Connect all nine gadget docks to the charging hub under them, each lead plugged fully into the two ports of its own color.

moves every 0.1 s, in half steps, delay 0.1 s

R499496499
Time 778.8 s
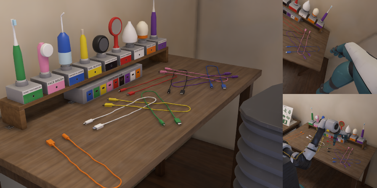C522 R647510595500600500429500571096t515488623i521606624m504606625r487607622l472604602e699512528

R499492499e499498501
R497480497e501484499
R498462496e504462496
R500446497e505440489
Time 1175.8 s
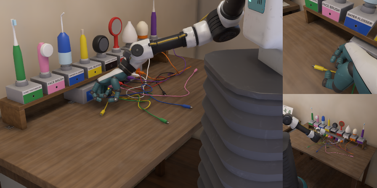C522 R467623537489587452402500521012t517528606i517567608m506543574r490540566l479539559e571553542

R493528472510494497500
R496528486
R499524494
R501512497
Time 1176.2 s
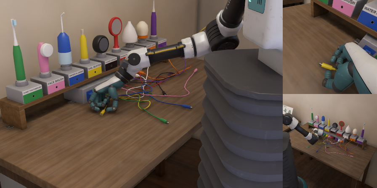C522 R466630533493590456402500518012t517528606i517567608m506543574r490540566l479539559e568562534

R501502497
hold
hold
Rt500505500i501495500
hold
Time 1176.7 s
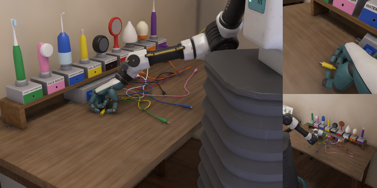C522 R466631533492590457402500518012t518528606i517567608m506543574r490540566l479539559e568562534

hold
R501498497i500495500
Ri500495500
Rt499497500
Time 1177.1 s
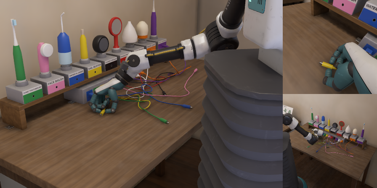C522 R466631532492590457402500518004t518533606i518560608m506543574r490540566l479539559e568562534

Rt500496500i501495500
Ri501495500
hold
R502500499i500495500
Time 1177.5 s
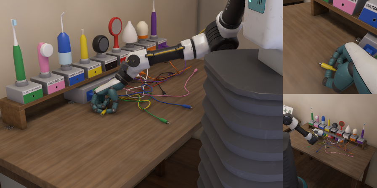C522 R466631533492590457402500518005t518529606i519555608m506543574r490540566l479539559e568562534

Ri500496500
R501498497t500501500i500499499
Rt500506499i501496498m500500499r500500498l500500499
Rt500510497i501493496m500500497r500500497l500500497
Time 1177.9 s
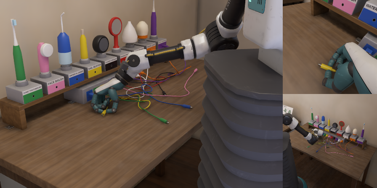C522 R466631533493590457402500518003t518530606i519553607m506543574r490540566l479539559e568562534

Rt500510496i501492495
Rt500509496i502490495m500500497r500500497
R499500498m500500497r500500497l501501498
Rt500509496i502489494m500500497l501501498
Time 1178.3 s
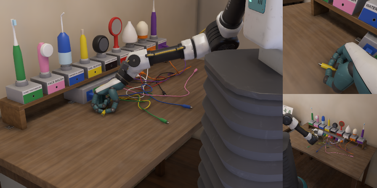C522 R466631532492590457402500518000t518533606i519554608m506543570r490540562l479539556e568562534

Rm500500497r500500497l501501498
R499498498t501511494i503486492m500500497l500500498
R499482498t501518489i503480486m500500497r500501497l500500498
R499460498500502500500t502521487i504478483m500500497l500500498
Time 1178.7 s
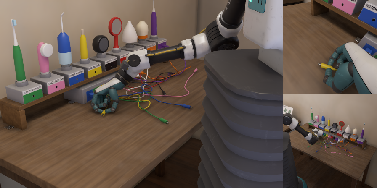C522 R466630533493590456402501518000t518534607i519553609m506544566r491540559l479540553e569561534

R501438506502514499500t502520488i505480484l500501498
R506428510502526499500t502515491i504483488m500501498r499501498
R511440515500540500500t501511494i503487492m500501498l500501498
R513458518500550500500t501513493i503485490
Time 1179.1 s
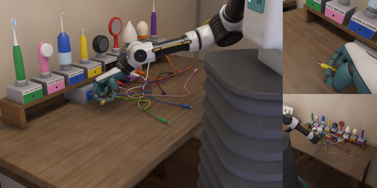C522 R467618535486590459406501534000t518534607i519553609m506544563r490541557l478541551e575554541

R514472520500554500500t501516491i504483488m500501499r500501499l500501499
R513478522500558500500t502518489i505481486r500502499
R511480523500558500500t502520487i505480484
R511480523503558501500t503521486i506478482
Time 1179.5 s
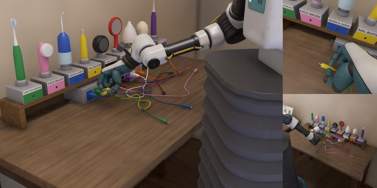C522 R469613540472590468426501567000t518534607i519553609m506545562r490543555l478542550e581554540

R511478523503558501500
R510478522502560499500
R510478522500560500500i505478482
R510478522499558498500
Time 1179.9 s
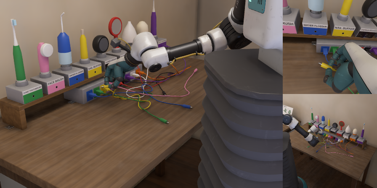C522 R471609546461591482459500591000t518534607i519553609m506545562r490543555l478542550e581559536

R510478522501558497500
R509478523501558497500
R509480520501558497500
R508480521501556497500
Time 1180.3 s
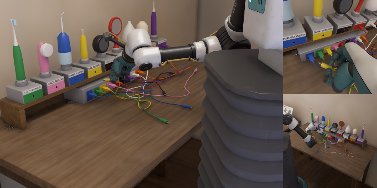C522 R473606551458591497493500600000t518534607i519553609m506545562r490543555l478542550e577565530

R508480521501558497500
R509480523502558499500
R506482522502556499500
R502484524501554497500t502520487i505479483
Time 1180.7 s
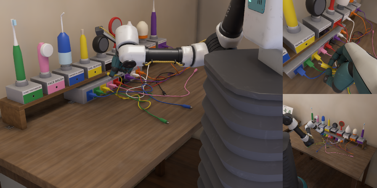C522 R475602557462591515537500593000t518534607i519553609m506545562r490543555l478542550e564571521

R493502527499546498500t501515490i504483487
R480520530499534498500t501511494i503486491m500500499r500501499
R472528528500518500500t501510495i503487492
R470522524t501510494
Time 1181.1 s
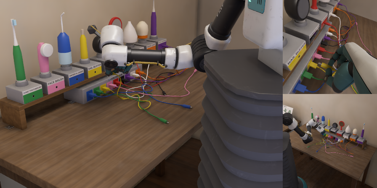C522 R472605564468592524559500581000t518534607i519553609m506545562r490544555l478542550e551571517

R479512515m500500501r500500501
R491502505500500500500
hold
hold
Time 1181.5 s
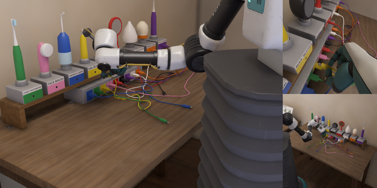C522 R469607566468592524560500580001t518534607i519553609m506545562r490544556l478542550e548570516

hold
hold
R491496505499500498500
R482494513497500495500
R477492516496500493500
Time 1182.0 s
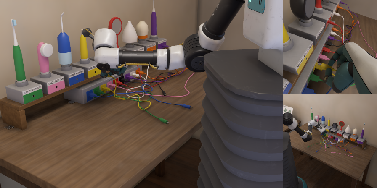C522 R467607567469592523560500580001t518534607i519553609m506545562r490544556l478542550e545569516

R477494516496500493500
R478494513497500495500
R481494511498500497500
R488494507
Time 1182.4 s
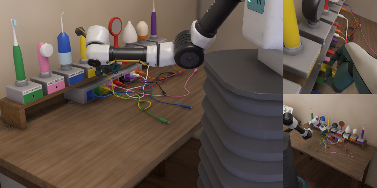C522 R463606570473594521560500580001t518534607i519553609m506545562r490544556l478542550e538566515

R493496504
R495496503
R497496502
Rt501511494i503486491
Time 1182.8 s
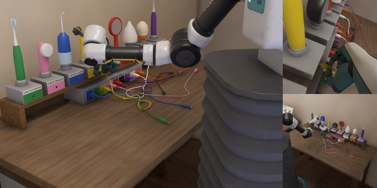C522 R462606571473594520560500580001t518534607i519553609m506545562r490544556l478542550e536566515

Rt501513492i503484489
R498496501t502515491i504483487
Rt502517489i504481485
Rt502519488i504479484
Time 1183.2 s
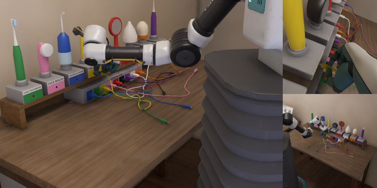C522 R462606571473594520560500580000t517534607i519553609m506545562r490544556l478542550e536566515

R501494497t503521486i505478482
R508494493
R515496489
R520496486t502517489i504481485r500500499
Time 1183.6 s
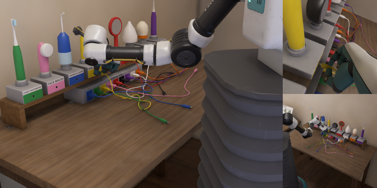C522 R462606571473594521560500580000t518534607i519553609m506545562r490544556l478542550e537566515

R516496488t501513492i503485489m500500499
Rt501510494i503487491
hold
R501496497
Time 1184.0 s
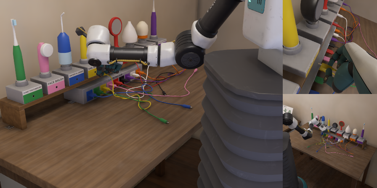C522 R465606569473594521560500580000t518534607i519553609m506545562r490544555l478542550e540567515

hold
R499496498500498500500
R493494504501496502500
R488492507503496505500
R488492507
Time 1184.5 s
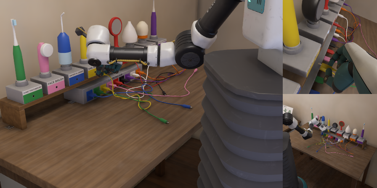C522 R464606570472594520559500581000t518534607i519553609m506545562r490544555l478542550e540567516

R491496505501498502500
R493496504
R495496503
Rt501511494i503486491m500500501r499500500
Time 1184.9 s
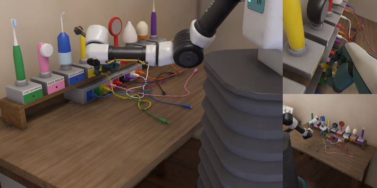C522 R462606571471593521558500582000t518534607i519553609m506545562r490544555l478542550e538566516

Rt502513492i504484489
Rt502515491i504483487
Rt502517489i504481485
Rt503519488i505479484
R501496497t503521486i505478482
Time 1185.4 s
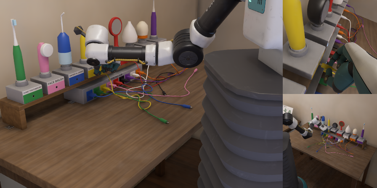C522 R462606571471593521558500582000t517534607i519553609m506545562r489544555l478542550e538566516

R508494493
R512496489
R517496486t502517489i504481485
R516496488t501513493i503485489m500500499r500500499
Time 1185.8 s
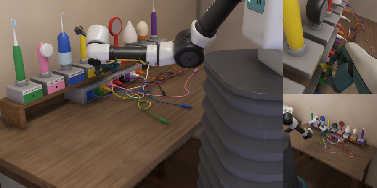C522 R463606570470593521557500582000t518534607i519553609m506545562r489544555l478542550e541567516

Rt501510494i502487491
hold
R501498497i502487491r500500501
hold
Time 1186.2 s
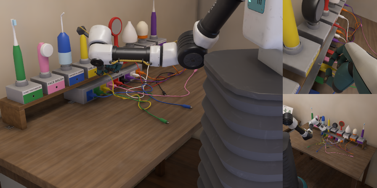C522 R464606569470593521558500582001t518534607i520553610m506545562r490543555l478542550e542568516

hold
hold
R498500501501506502500
R497504502499512503500
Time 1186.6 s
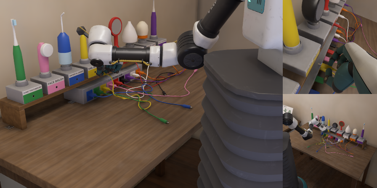C522 R464606569470593521558500582001t518534607i519553609m506545561r490543556l478542550e541568516

R493506504500514504500
R491504505500512504500
R493502504499508503500
R493498504
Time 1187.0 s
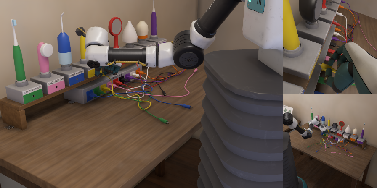C522 R463607570470592523564502577001t518534607i519553609m506545561r490543556l478542550e538567514

R495496503
R497496502
R497494502t502512493i502485490m500500501
Rt503514492i503483488
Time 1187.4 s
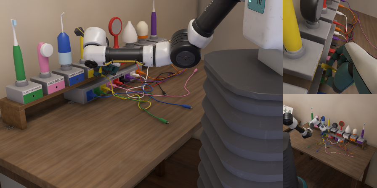C522 R462608571470593523565502576000t517534607i519553609m506545561r490543556l478542550e536566514

Rt503516490i504482486
Rt503518488i504480484
Rt504520487i505479483
R502494499t504521486i506478482
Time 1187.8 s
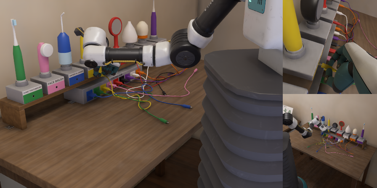C522 R462608571470593523565502576000t517534607i519553609m506545562r490543556l478542550e536566514

R509494495
R513496490
R518496487t502517489i504481485r500500499
R516496488t501513492i503485489m500500499
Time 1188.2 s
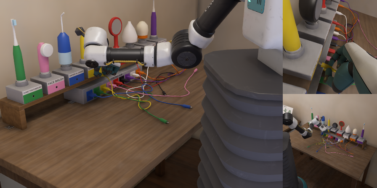C522 R463608570470592523565502576000t518534607i519553609m506545562r490543556l478542550e538567514

Rt501510495i503488492
hold
Rt501510494m500500501
hold
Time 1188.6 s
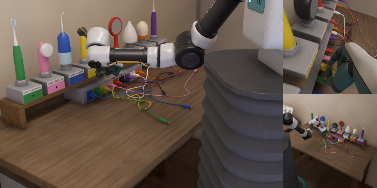C522 R465608569470592523565502576001t518534607i519553609m506545561r490543555l478542550e540567515

hold
hold
hold
R497492499501494497500
R494490501500488496500
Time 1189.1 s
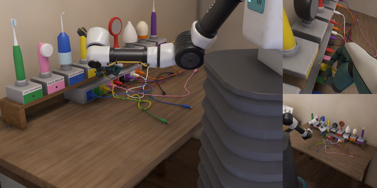C522 R464608569470593523565502576001t518534607i519553609m506545562r490543555l478542550e540567515

R492488502500486496500
R490488503501486497500
R490492503501490497500
R493494504
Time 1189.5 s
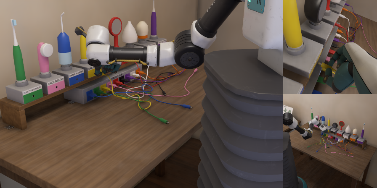C522 R462606570471593521558500582001t518534607i519553609m506545562r490543555l478542550e539567515

R495496503
R495496503
hold
Rt501512493i503486490
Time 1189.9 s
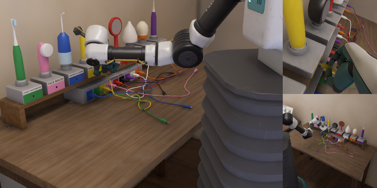C522 R462606571471594520557500582000t518534607i519553609m506545562r490543555l478542550e538566515

Rt502514492i504484488
Rt502516490i504482486
Rt503518489i505480485
R501494497t503521486i505478482
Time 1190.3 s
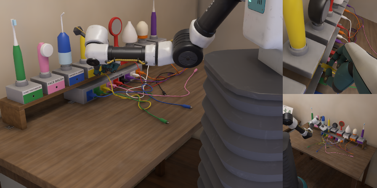C522 R462606571471594520557500582000t518534607i519553609m506545563r490543555l478542550e538566515

R507494492
R514496488
R517496486t502517489i504481485
R516496488t501513492i503485489m500500499
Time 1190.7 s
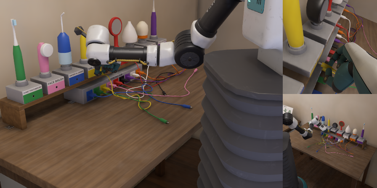C522 R463606570471594520557500582000t518534607i519553609m506545563r490543555l478542550e539567516

Rt501510495i503488492
hold
hold
hold
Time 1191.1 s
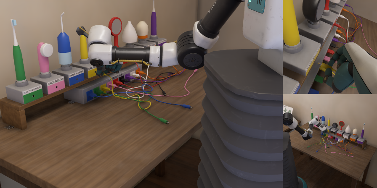C522 R464606569471594520557500582001t518533607i519553609m506545562r490543555l478542550e541568516

hold
hold
R498502508500498500500
R494506517498496501500
R491506517
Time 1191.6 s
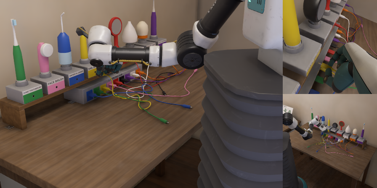C522 R464607570471594520556500583001t518533607i519553609m506545562r490543555l478542550e541568516

R493500508
R493496504
R495496503
R497496502500500500500t501511494i503487491m500500501
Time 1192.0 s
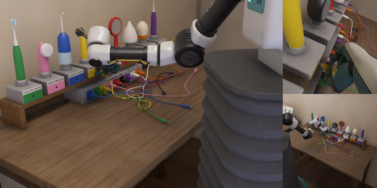C522 R462607572471594519556501583001t518534607i519553609m506545562r490543555l478542550e540566517

Rt502514492i504485489
Rt502516490i504483487
Rt503518489i505481485
Rt503520488i505480484
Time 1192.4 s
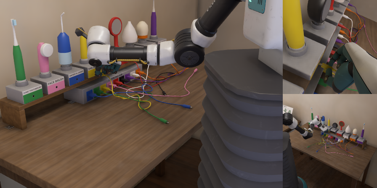C522 R462608572471594519556501583000t517534607i519553609m506545562r490543555l478542550e539566517

R501494497t503521486i505478482
R506494494
R513496490
R517496486t502518489i504481485
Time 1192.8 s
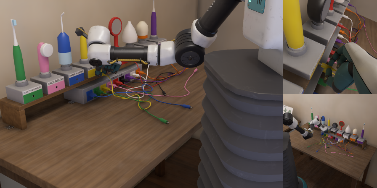C522 R463607571471594519555501583000t518534607i519553609m506545562r490543555l478542550e541567517

R515496487t501513492i503485489m500500499
R509496492t501510494i502488491
hold
hold
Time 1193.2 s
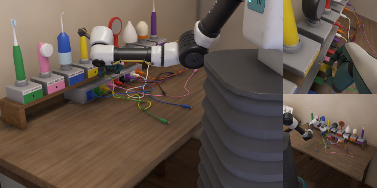C522 R465607570471594519556501583000t518534607i520553609m506545562r490543555l478542550e543568517

hold
R492492502
R484488505
R484490505
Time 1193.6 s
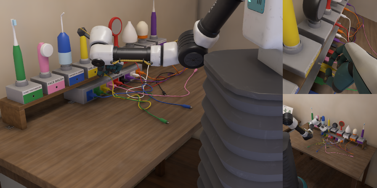C522 R464607571471594519556501583000t518534607i520553609m506545562r490543555l478542550e542567517

R490494503
R493496504
R495496503
Rt502511494i502486491m500500501
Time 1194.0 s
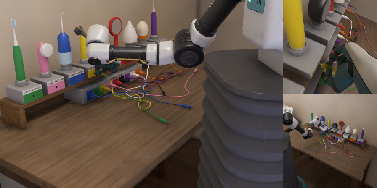C522 R462607572471594519556501583000t517534607i520553609m506545562r490543555l478542550e539566517

Rt503513493i502484489
Rt503515491i503483487
R498496501t503517489i504481486
Rt503519488i505480484
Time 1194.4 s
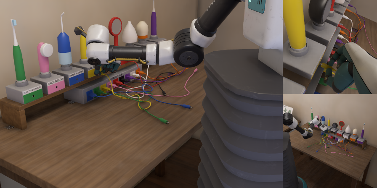C522 R462606572471594519556501583000t518534607i519553609m506545562r490543555l478542550e539566516

R498494501t503521486i505478482
R494492501
R492492502t504521486
R490490503
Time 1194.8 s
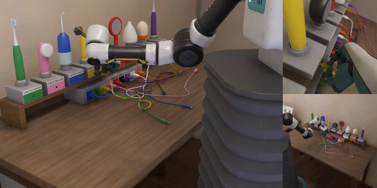C522 R461607572471594518556501583000t517534607i519553609m506545562r490543555l478542550e538566516

R489490502
R489492502
hold
hold
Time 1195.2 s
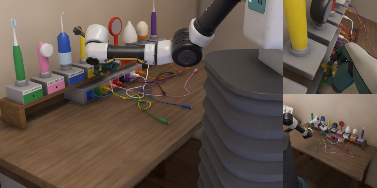C522 R461606572471594518556501583000t517534607i519553609m506545562r490543555l478542550e537566516

R489490502t504524484i506475479
R486490504t505527480i507473475
R484490505t505528479i507472474
R484492505501500502500i508472473
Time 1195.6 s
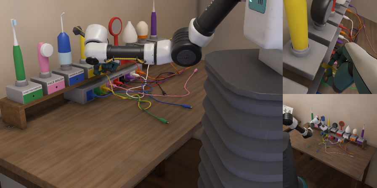C522 R461606572472594518556501583000t517535607i519554609m506545562r490543555l478542550e536565516

R484492505
hold
hold
hold
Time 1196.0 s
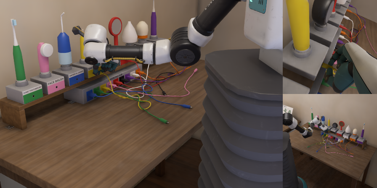C522 R460606573471594519556501583000t516535607i519554609m506545562r490543555l478542550e535565516

R491492501
hold
R493494500
R494496501
R492496502
R489496504
